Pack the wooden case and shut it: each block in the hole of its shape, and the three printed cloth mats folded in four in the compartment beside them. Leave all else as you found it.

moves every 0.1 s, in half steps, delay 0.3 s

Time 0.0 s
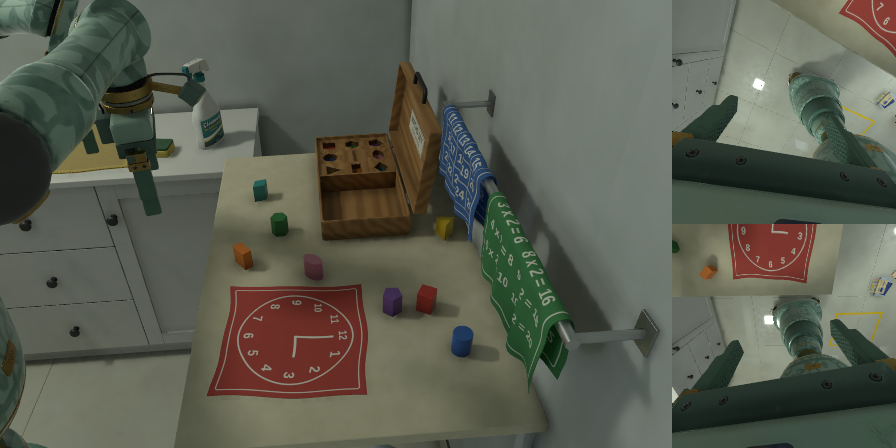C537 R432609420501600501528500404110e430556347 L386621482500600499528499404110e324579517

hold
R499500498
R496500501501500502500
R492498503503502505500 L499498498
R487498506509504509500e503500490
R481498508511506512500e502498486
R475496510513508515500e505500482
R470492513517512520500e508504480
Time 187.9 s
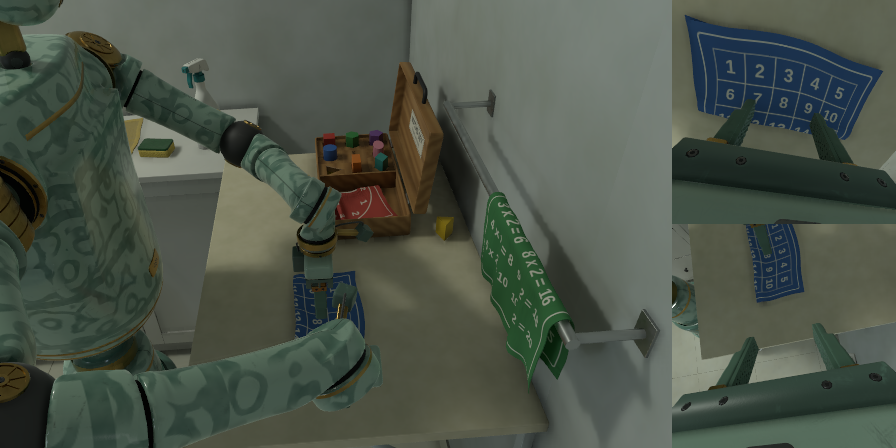C537 R495659375496582557600500507069e434593313 L488690441500600500506500400070e449638501

L501520502
L500514500
L499510498
L500508500
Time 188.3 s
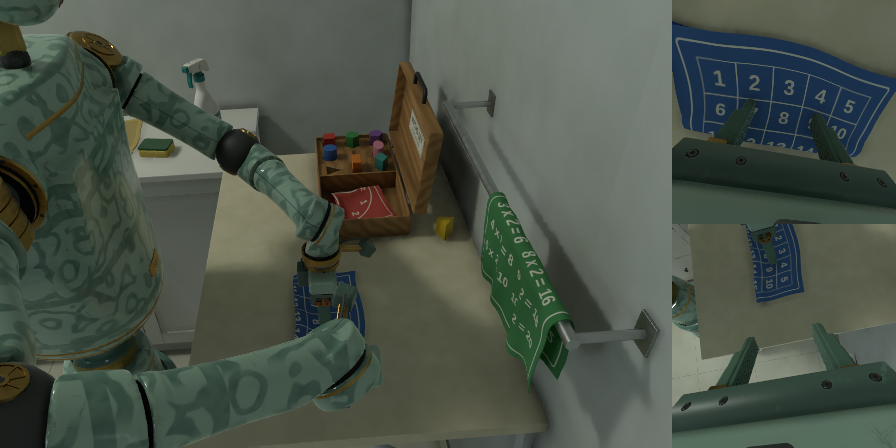C537 R495659375496582557600500507069e434593313 L489699442500600500505500400070e447641500

L500506500
L500504500
hold
hold
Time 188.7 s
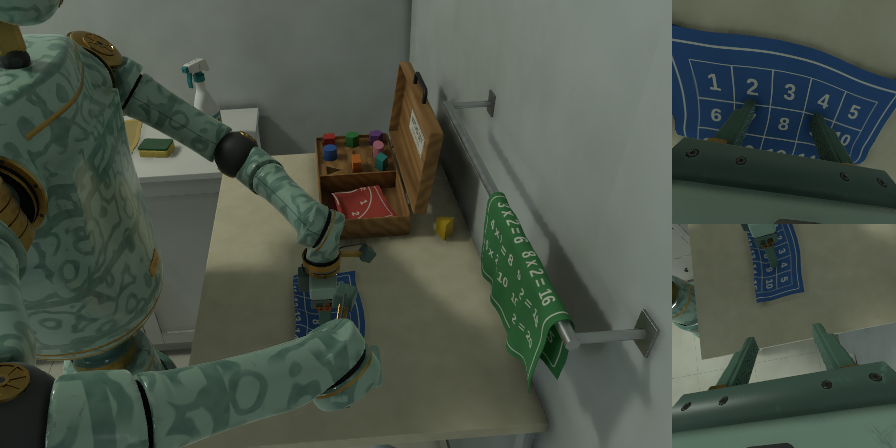C537 R495659375496582557600500507069e434593313 L489702442500600500505500400070e446642499

R500500500 L500502500500502500494
hold
L498504501498500501492
hold
hold
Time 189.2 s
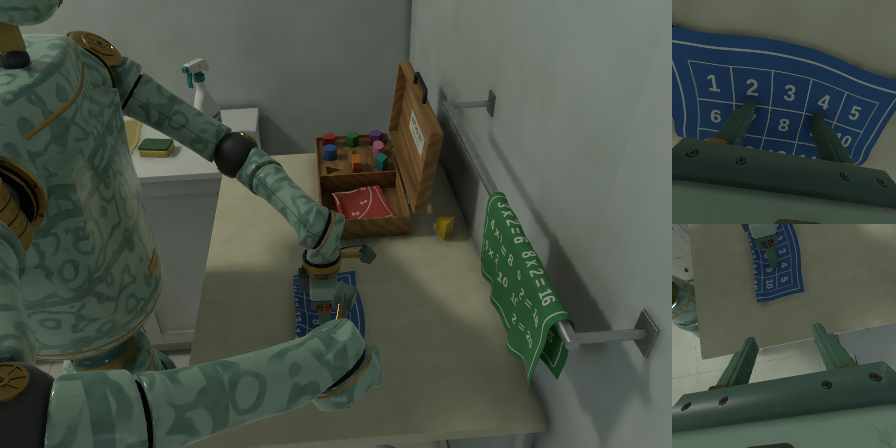C537 R495659375496582557600500507069e434593313 L490702442500600501504501400070e446642499

L499504498
L499504498500500500496
hold
hold
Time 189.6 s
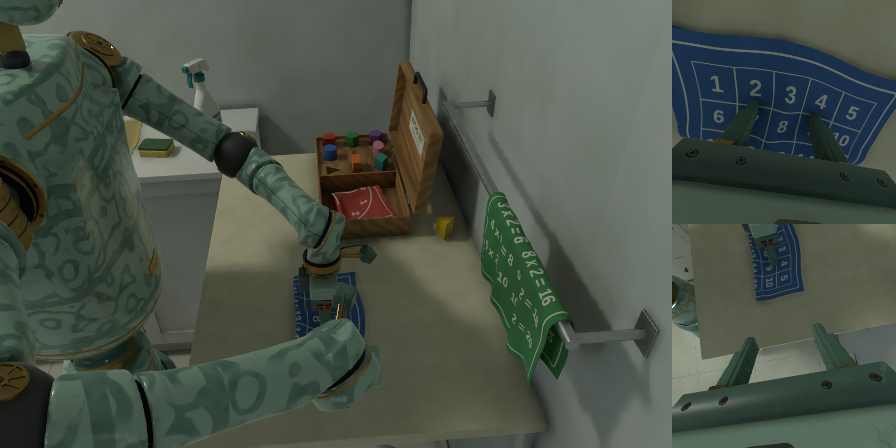C537 R495659375496582557600500507069e434593313 L490702442500600500504500400062e446642499

L498504501498500501490
L498504501498500501490
L497504500500500500504
hold
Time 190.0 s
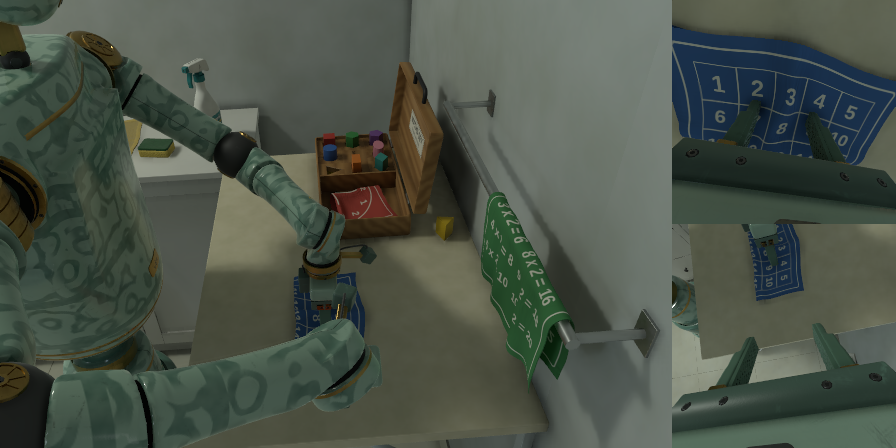C537 R495659375496582557600500507069e434593313 L490702442500600501504501400049e446642498

hold
L498504501498500501490
L498504501498498501490
hold
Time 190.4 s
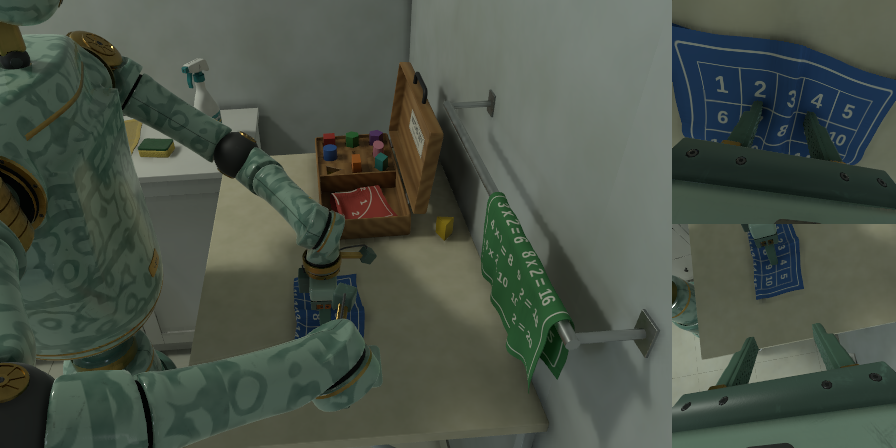C537 R495659375496582557600500507069e434593313 L490702442500600501504501400052e446642498

L497504500500500500504
L497504500500500500497
hold
hold
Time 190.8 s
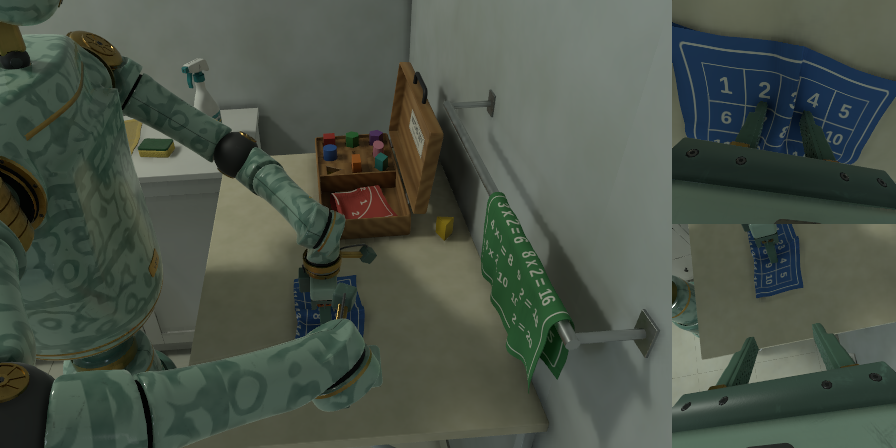C537 R495659375496582557600500507069e434593313 L490702442500600500504500400042e446642499

hold
L498504501498500501492
hold
hold
L500504500500500500494
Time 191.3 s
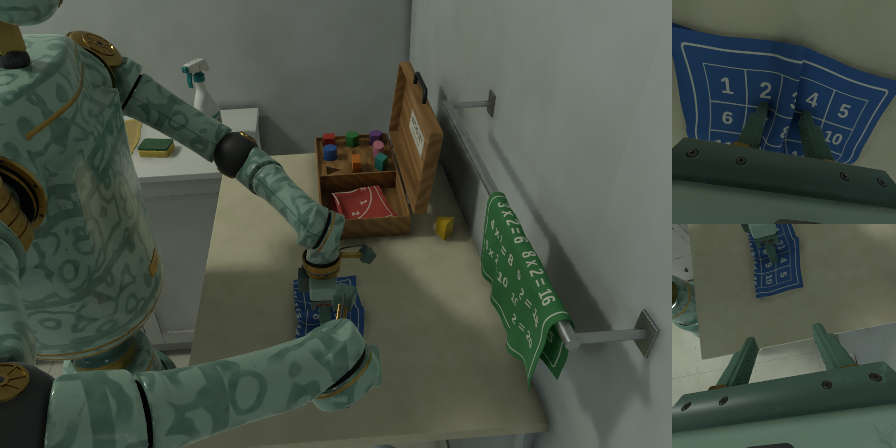C537 R495659375496582557600500507069e434593313 L490702442500600500504500400040e446642499

hold
hold
L497504500500500500494
hold
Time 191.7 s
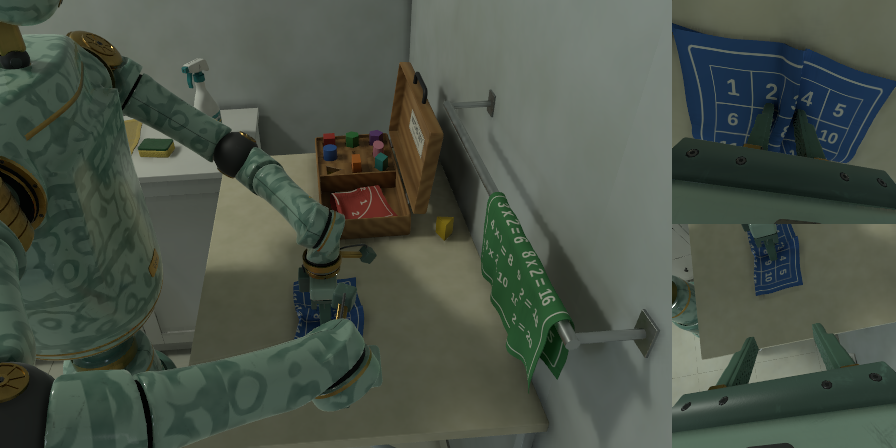C537 R495659375496582557600500507069e434593313 L490702442500600500504500400026e446642499

hold
L498504501498500501493
hold
hold
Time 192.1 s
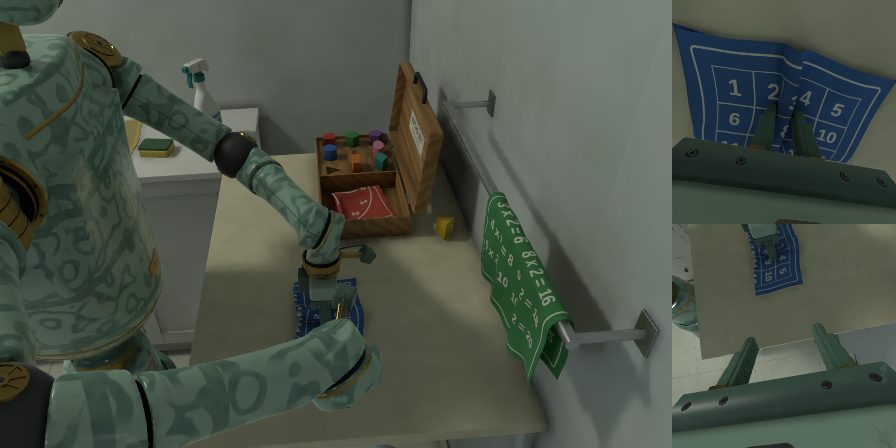C537 R495659375496582557600500507069e434593313 L490702442500600501504500400021e446642499

L498504501500500500494
hold
hold
L498504501501500502493
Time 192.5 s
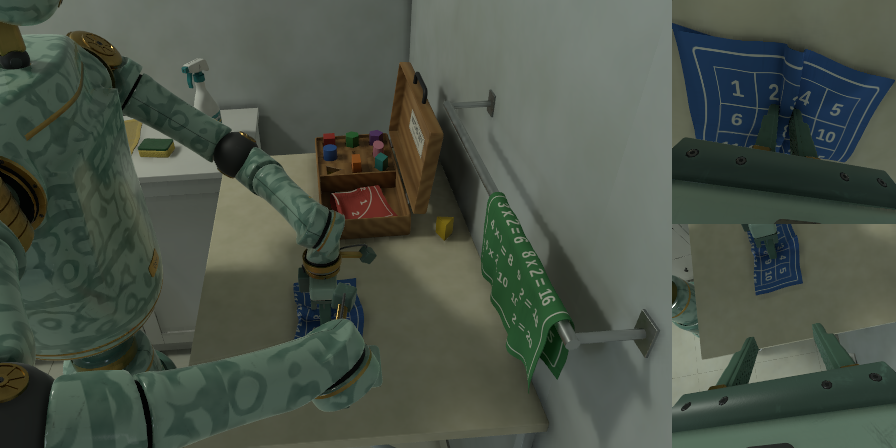C537 R495659375496582557600500507069e434593313 L490702442500600500504500400015e446642499

L498504501501500502493
L498504501500500500494
L498504501500498500494
L498504501500498500494
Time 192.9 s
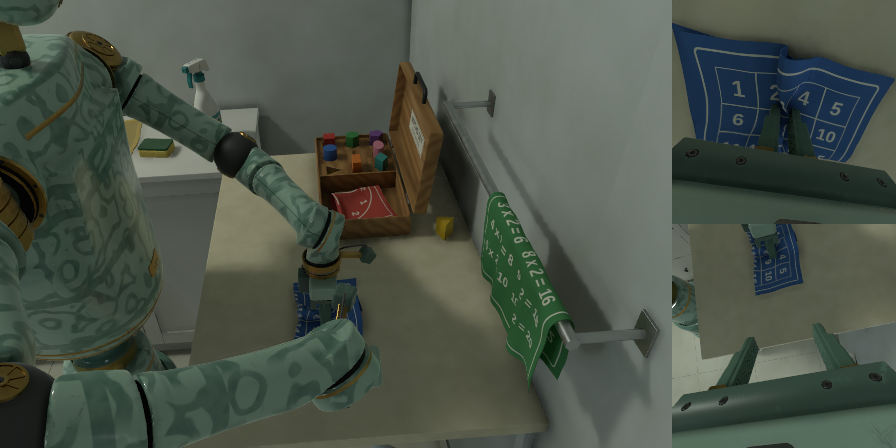C537 R495659375496582557600500507069e434593313 L489702442500600500504500400012e446642499

hold
hold
hold
L498500501
L498494501
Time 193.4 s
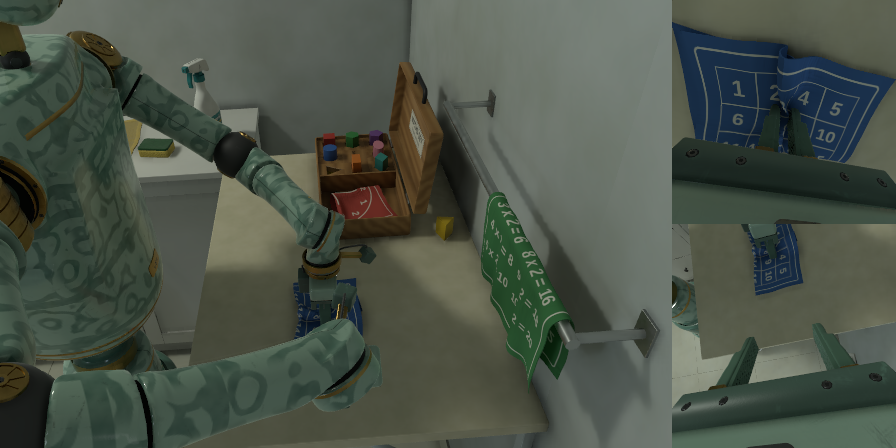C537 R495659375496582557600500507069e434593313 L490702442500600500504500400011e446642499

L498486501
L500476500
L501470502
L498468501
L498466501
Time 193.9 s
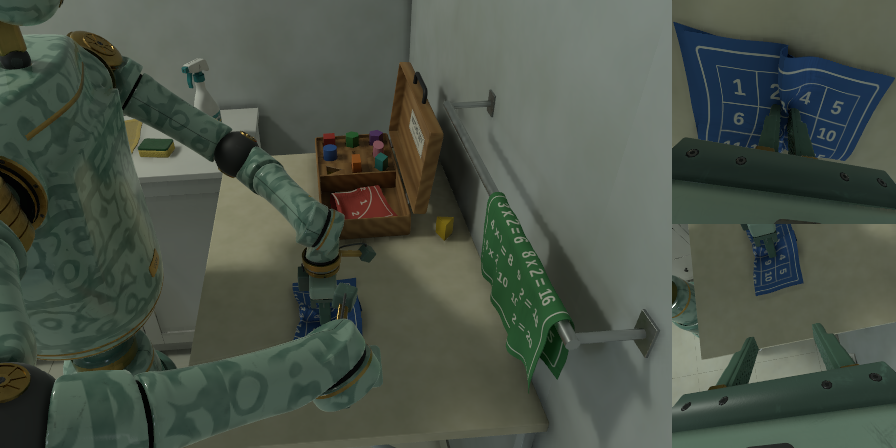C537 R495659375496582557600500507069e434593313 L489701442500600500505500400011e446642499

L500464500
L501464502
L501464504501498502500
L501460504
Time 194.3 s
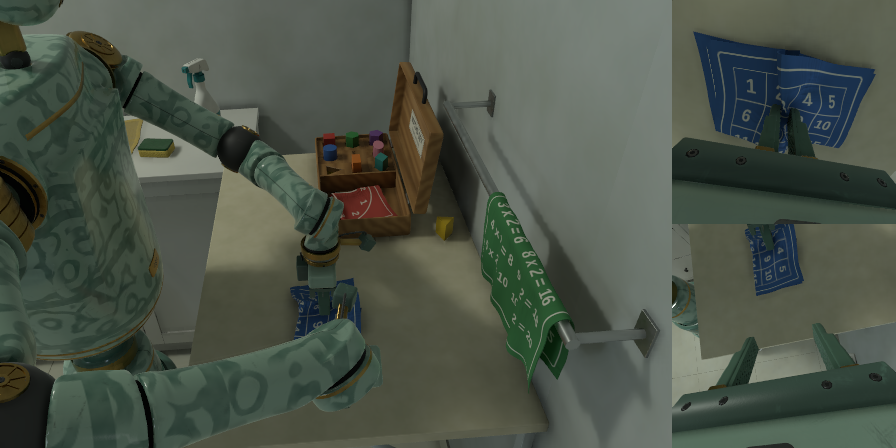C537 R495659375496582558600500507069e434593313 L489694442500600500505500400011e448639501

L501458504
L503458505
L503460508500498500500
L506460513
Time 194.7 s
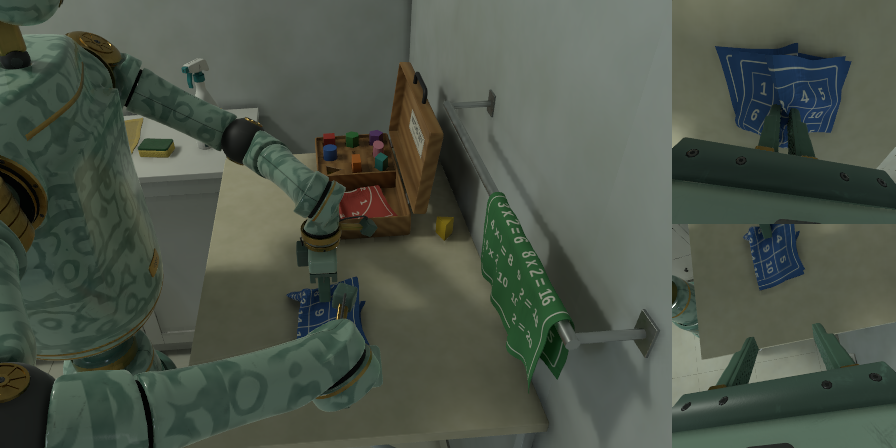C537 R495659375496582558600500507069e434593313 L490686442500600500506500400011e451635502

L507462517
L507464524
L508464529
L510466532
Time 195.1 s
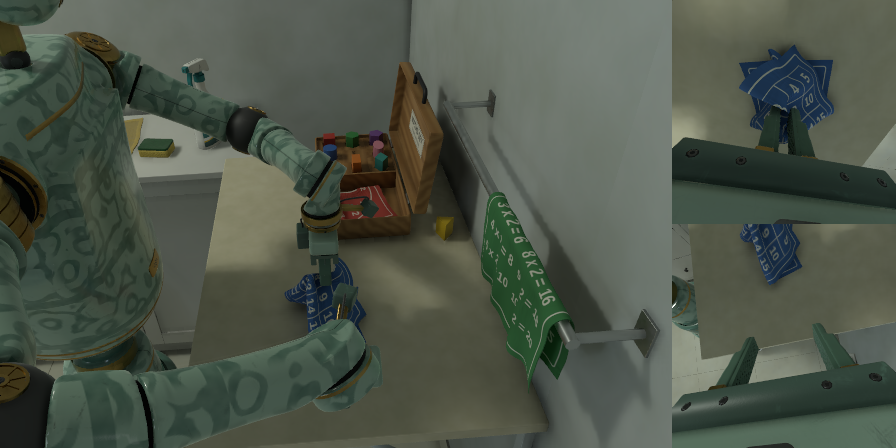C537 R495659375496582558600500507069e434593313 L491677444500600500507500400011e453630505

L513468535e503486525
L511468536
L512468538
L511470534
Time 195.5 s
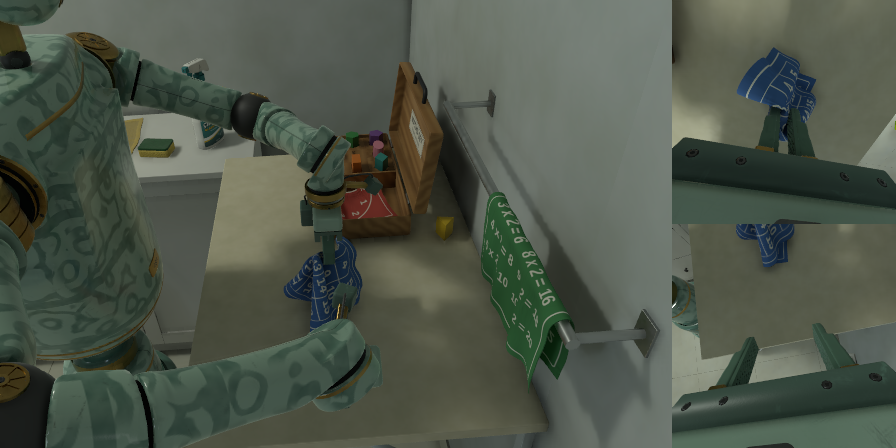C537 R495659375496582558600500507069e434593313 L493669450500600500507500400011e455625510

L508476529
L507482520
L504488512
hold
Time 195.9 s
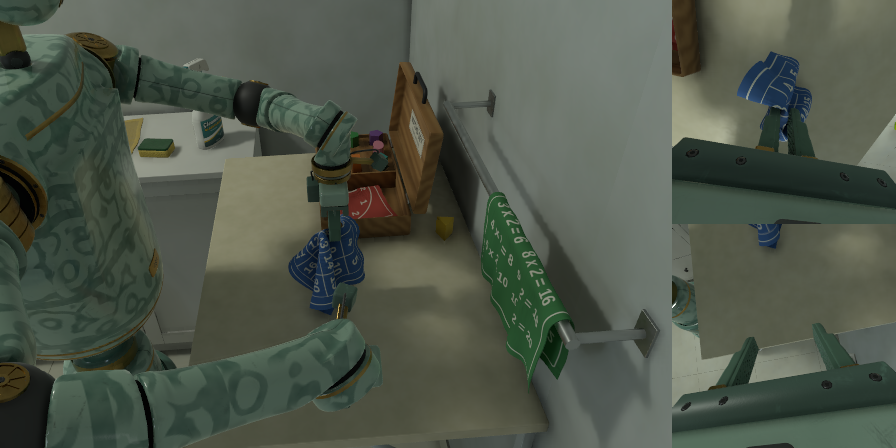C537 R495659375496582558600500507069e434593313 L495662458500600500507500400011e456622516

hold
hold
hold
hold
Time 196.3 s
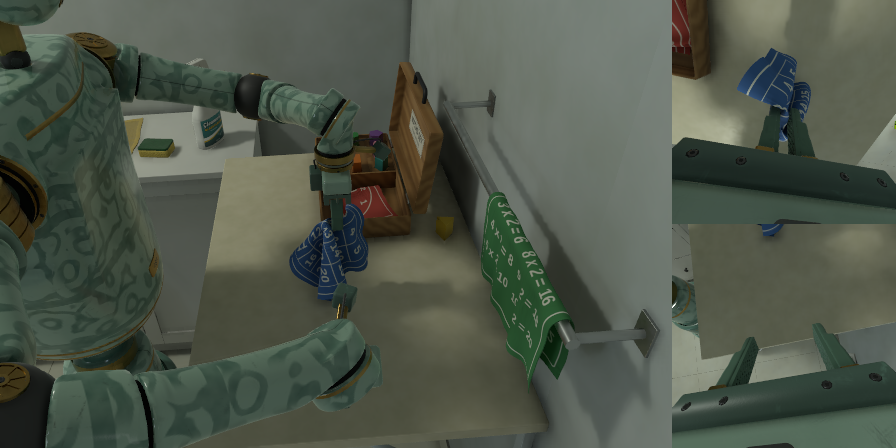C537 R495659375496582557600500507069e434593313 L496659461500600500507500400011e456620518

hold
hold
hold
hold
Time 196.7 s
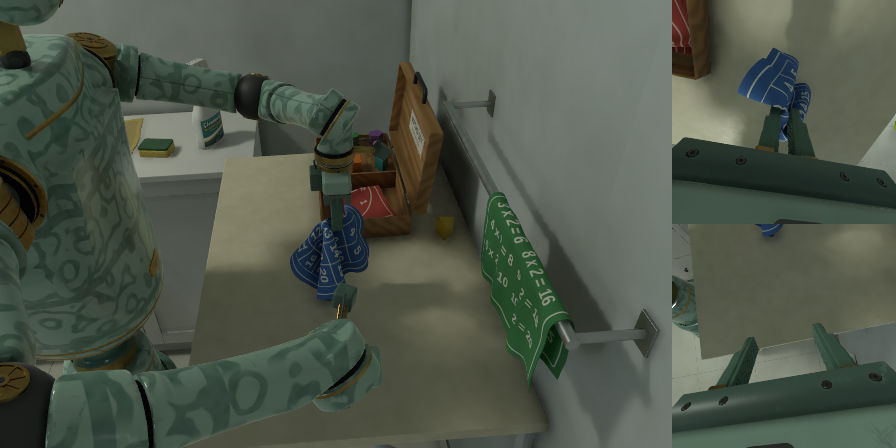C537 R495659375496582557600500507069e434593313 L496659461500600500507500400011e456620518

hold
hold
L503500500499500498500
L509504499500502497500
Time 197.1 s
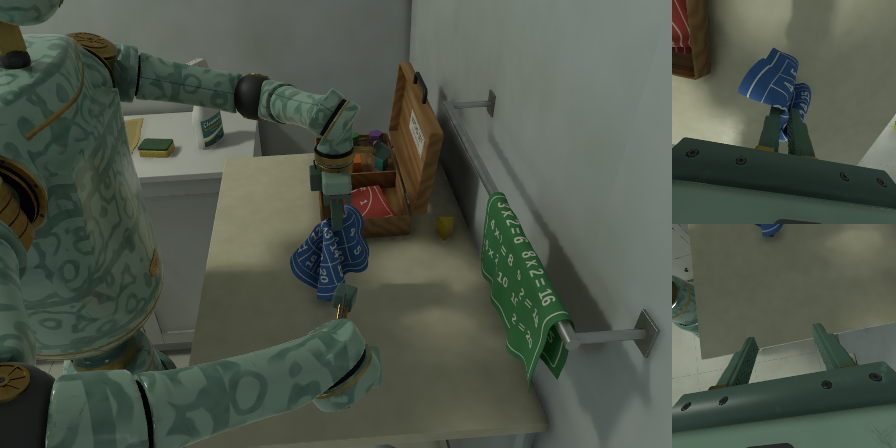C537 R495659375496582557600500507069e434593313 L496660461500600500507500400011e456620518

L518508497501502494500
L524510496500504493500
L530512494499506491500
L534512493500506490500
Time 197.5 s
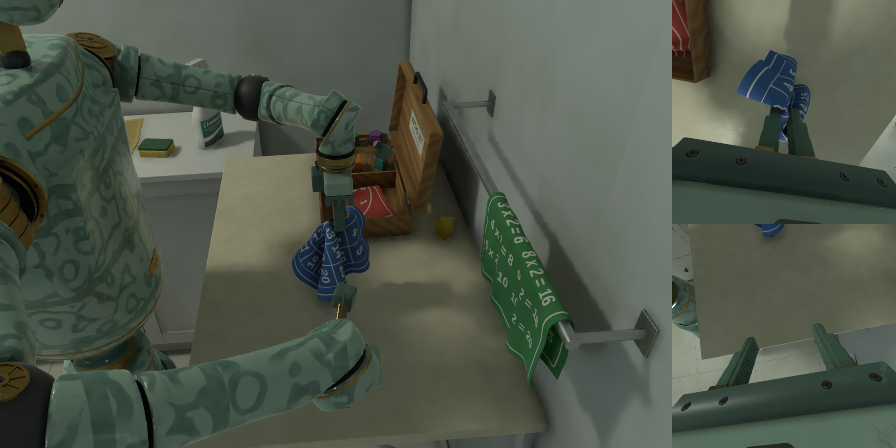C537 R495659375496582557600500507069e434593313 L498660461501600500506500400011e456620517

L536514492499506488500
L536516492499506488500
L534516493499506488500e496520476
L531518493499506488500
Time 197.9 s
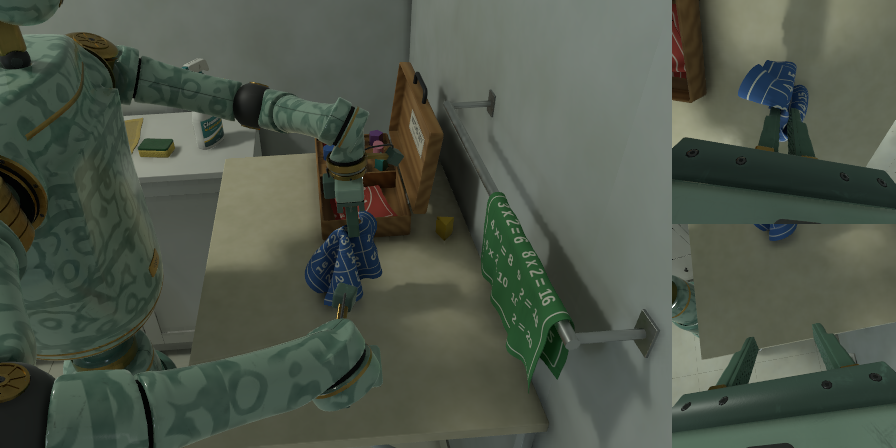C537 R495659375496582557600500507069e434593313 L505663459507600500502500400011e456623514

L530522494500504490500
L527520493499504491500
L525522494498506490500
L524524496498504490500
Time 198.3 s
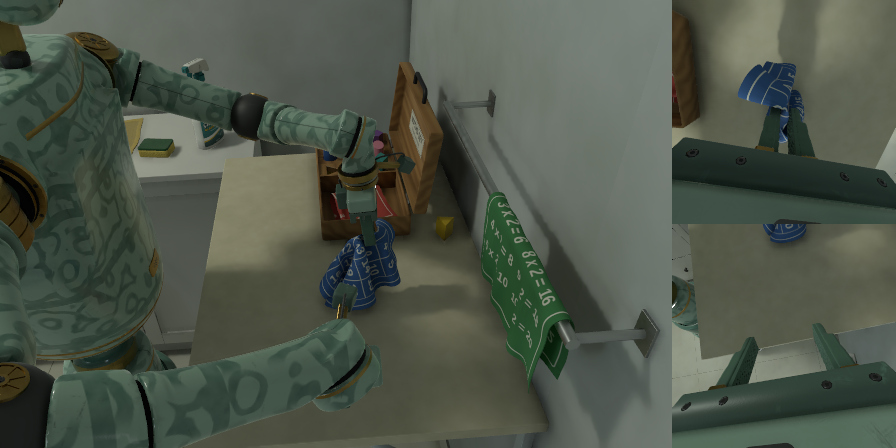C537 R495659375496582557600500507069e434593313 L513667458515599500497500400011e455626509

L524524496499504491500
L525524494500506490500
L524524493500506490500
L523524494499504491500
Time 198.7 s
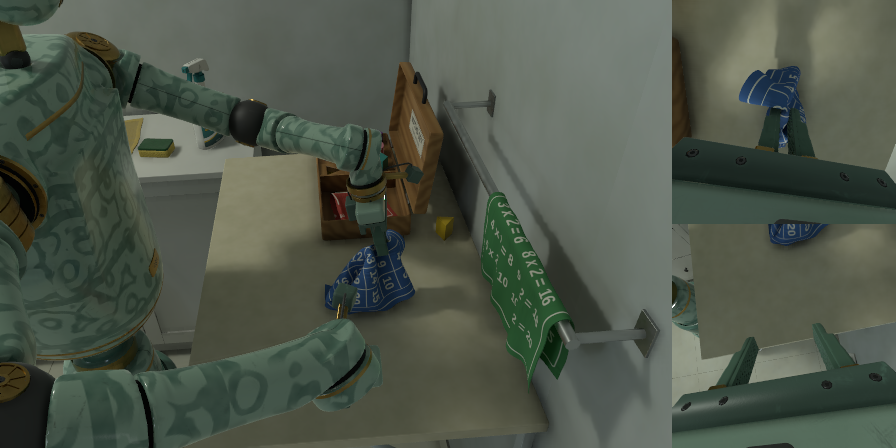C537 R495659375496582557600500507069e434593313 L519673457521598498494499400011e454628506

L524524496499504491500
L524522496498504490500
L524522493498504490500
L523524494499506491500
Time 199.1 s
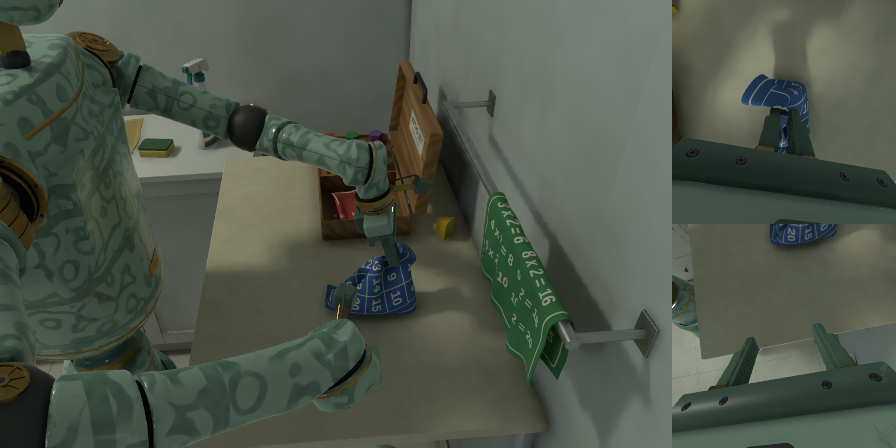C537 R495659375496582557600500507069e434593313 L524678456528596497490500401011e454630503

L523524494499506491500
L524524496499504491500
L523524494499504491500
L523524494499506491500
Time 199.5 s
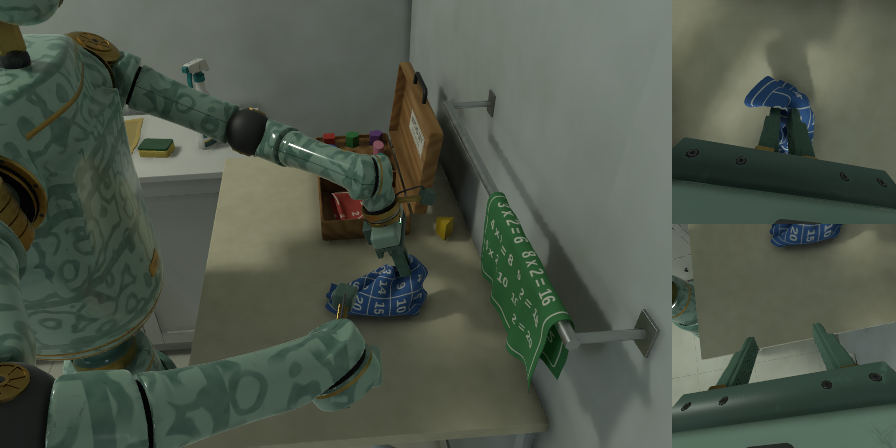C537 R495659375496582557600500507069e434593313 L530684454534594495485500401011e453630501

L521524495498506494500
L521524495498504494500
L523526494499504491500
L523526494499506491500
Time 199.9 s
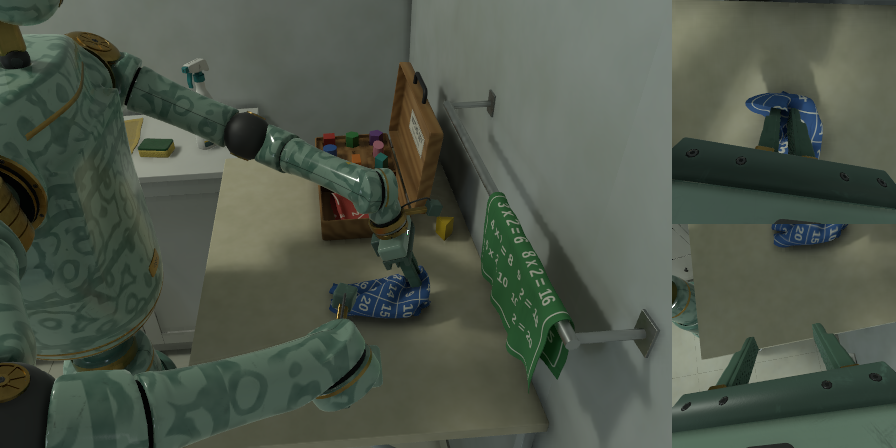C537 R495659375496582557600500507069e434593313 L535690453539592493481500402011e453630497

L518522495498506494500
L515518497498504494500
L510512498
L507506500
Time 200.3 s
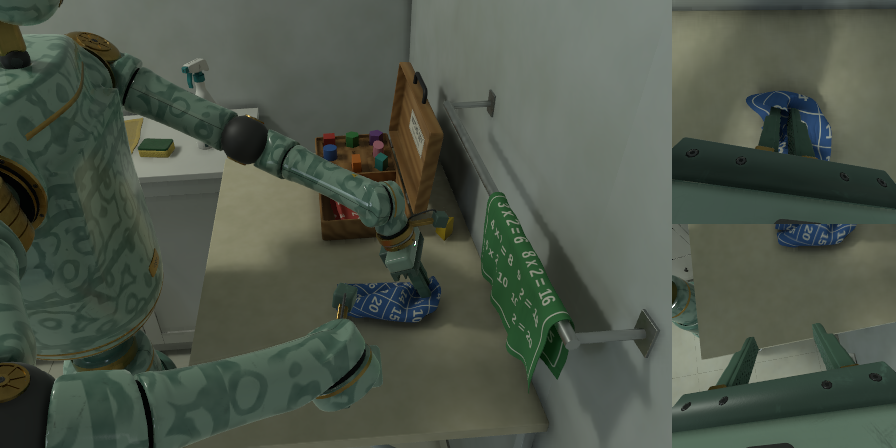C537 R495659375496582557600500507069e434593313 L540695452543590490477500403011e453629490

L504502499499500498500
hold
hold
L498500501
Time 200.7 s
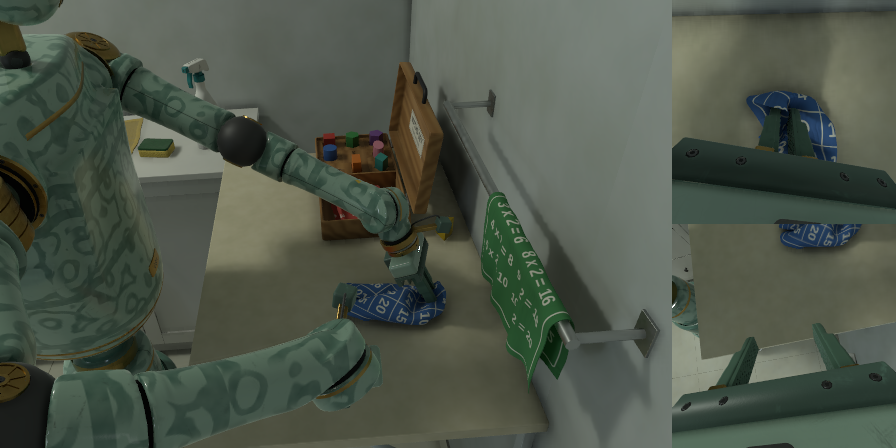C537 R495659375496582557600500507069e434593313 L542698452545589489476500403011e453625482

hold
hold
L498498501500500500510
hold
L500498500500500500490
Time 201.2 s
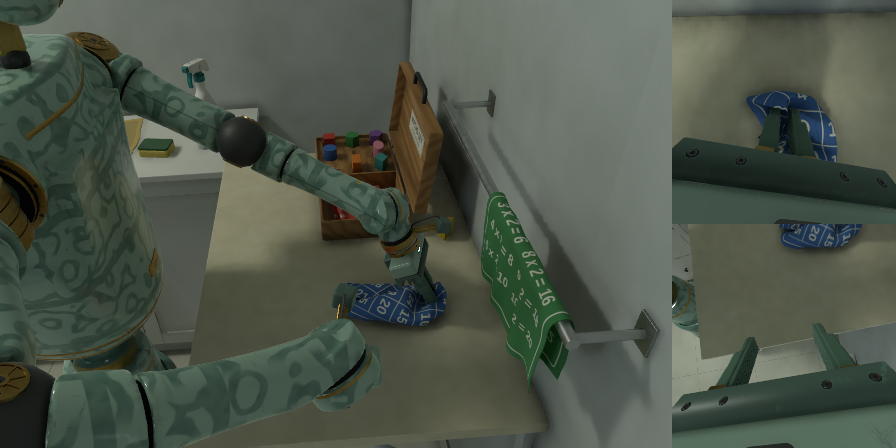C537 R495659375496582557600500507069e434593313 L542698452545588489476500403011e453625482

hold
hold
hold
L498500501500500500509
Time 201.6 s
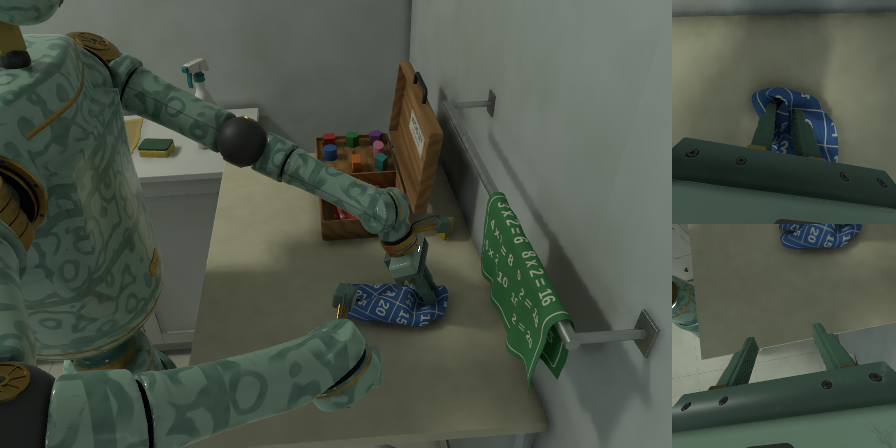C537 R495659375496582557600500507069e434593313 L542698452545588489476500403021e453625482

hold
L498498501
hold
L500498500500500500509
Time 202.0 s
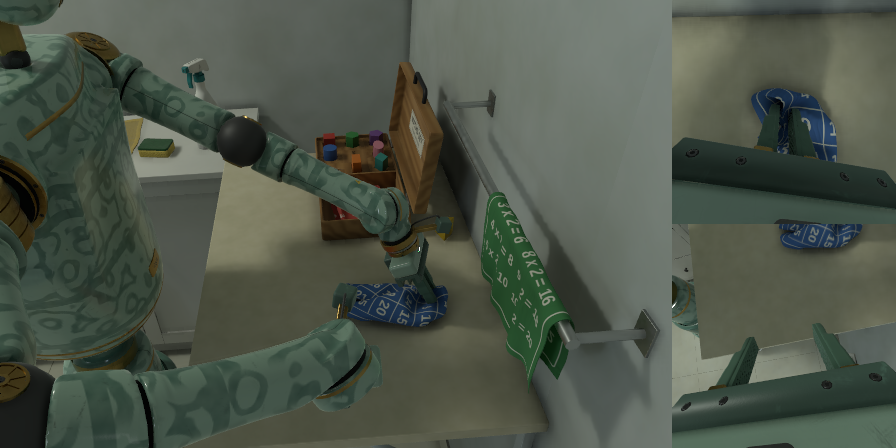C537 R495659375496582557600500507069e434593313 L542698452545588489476500403013e453625482

L499496498
L497492500500500500504
L495486503
L494480502
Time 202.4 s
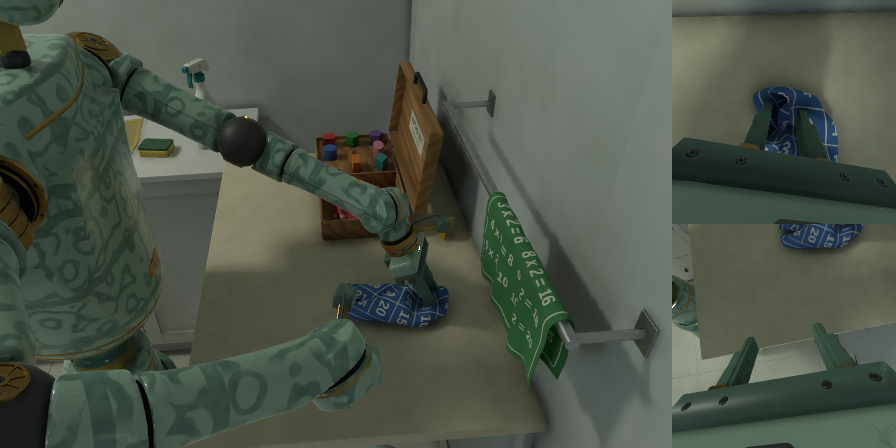C537 R495659375496582557600500507069e434593313 L542698452545588489476500403031e453625482

L491474501
L491470501
L490468502
L490466502
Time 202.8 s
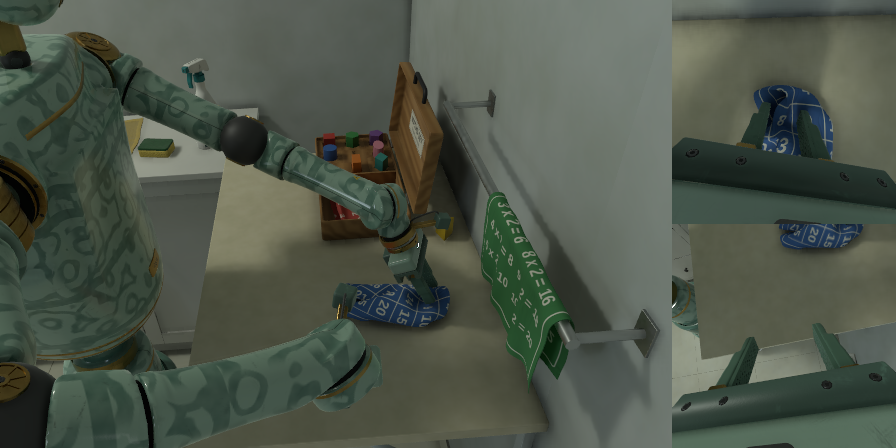C537 R495659375496582557600500507069e434593313 L541695452545588489476500403035e453628488

L485466506501500502500
L479466508502498506500e503496532
L470464513502496510500
L462462519502494513500
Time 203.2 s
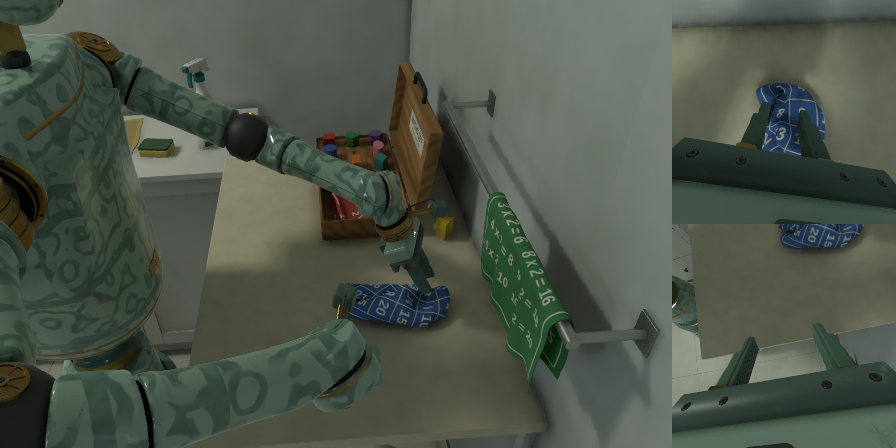C537 R495659375496582558600500507069e434593313 L539688452545588489476500403035e453630495

L453462523503492518500
L447464525505492521500
L443468523505492521500
L439474521503494522500
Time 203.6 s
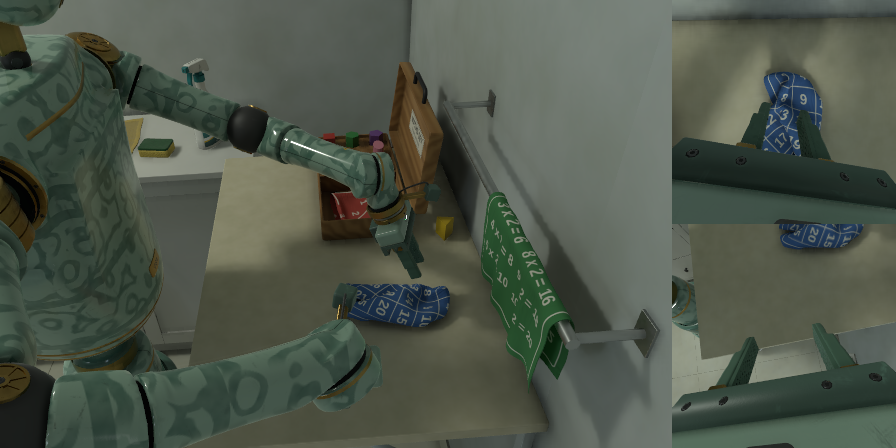C537 R495659375496582558600500507069e434593313 L533680455540591491479500402035e454630503

L435482519504494524500
L433490516504496524500
L429496511503496522500
L429498511503496522500
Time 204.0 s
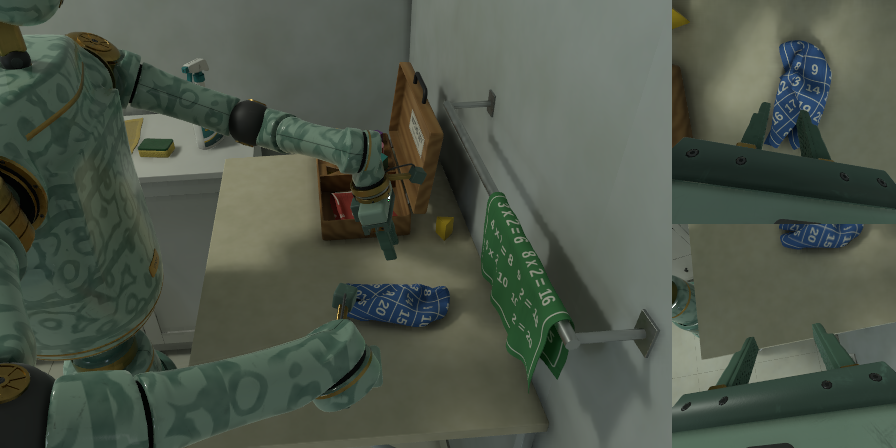C537 R495659375496582558600500507069e434593313 L521673460526596496485500401035e453630510

L434500510503498522500
L444500507504498519500
L460500506502498513500
L474500501500500510500
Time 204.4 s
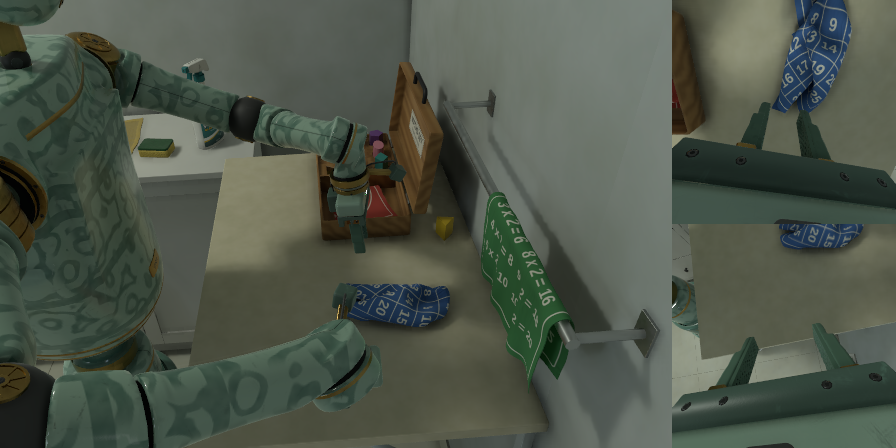C537 R495659375496582558600500507069e434593313 L506672462511599499488500401035e452630515

L487500502
hold
hold
hold
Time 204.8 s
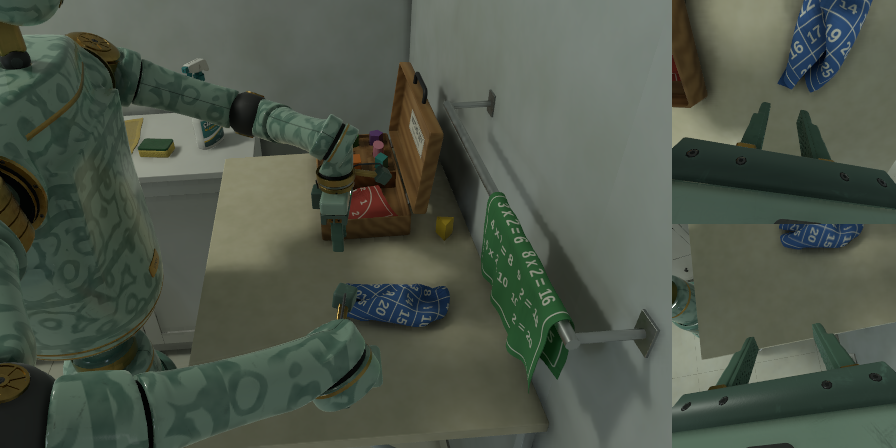C537 R495659375496582558600500507069e434593313 L497672463501600500489500401035e452629518

hold
L499506498
L502514499500500500504
L503528498500502500500
L508538497500504500504
